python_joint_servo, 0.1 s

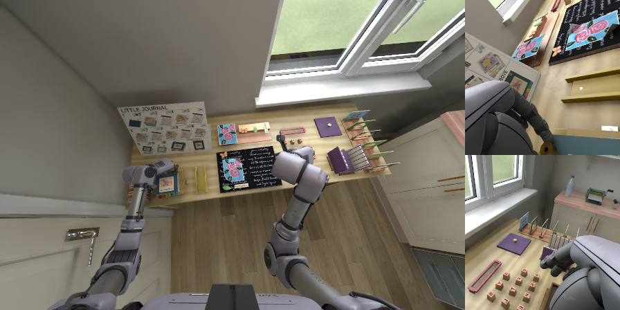R joints 4 -11 138 138 102 -118, 455 -232 1152, 42 8 -90, 18 -98 0, 96, tips 15 -12 123, 26 105 124, 5 106 125, -16 106 122, -40 102 103. L joints 0 21 91 48 -64 -49, 444 335 887, 0 2 -100, -73 68 1, 4, tips 14 -32 123, 21 -58 125, 5 -44 63, -12 -42 56, -28 -39 51. Torso joints 715. Base. Camera 216 1 1722, 37 0 -93, 1 -100 0
right.servo_j([0.061, -0.184, 2.401, 2.407, 1.773, -2.059])
right.gripper.move(0.096)
right.move_thumb(0.015, -0.012, 0.123)
right.move_index(0.026, 0.105, 0.124)
right.move_middle(0.005, 0.106, 0.125)
right.move_ring(-0.016, 0.106, 0.122)
right.move_little(-0.040, 0.102, 0.103)
left.servo_j([-0.008, 0.375, 1.588, 0.832, -1.117, -0.857])
left.gripper.move(0.004)
left.move_thumb(0.014, -0.032, 0.123)
left.move_index(0.021, -0.058, 0.125)
left.move_middle(0.005, -0.044, 0.063)
left.move_ring(-0.012, -0.042, 0.056)
left.move_little(-0.028, -0.039, 0.051)
torso.move(0.715)
base.move(0.000, 0.000, 0.000)

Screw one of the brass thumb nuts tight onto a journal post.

right.servo_j([0.062, -0.183, 2.401, 2.407, 1.774, -2.059])
left.servo_j([0.119, 0.399, 1.446, 1.005, -1.337, -1.239])
left.gripper.move(0.000)
left.move_thumb(0.017, -0.045, 0.120)
left.move_index(0.021, -0.046, 0.120)
left.move_middle(0.005, -0.045, 0.063)
left.move_ring(-0.012, -0.043, 0.056)
left.move_little(-0.027, -0.040, 0.051)
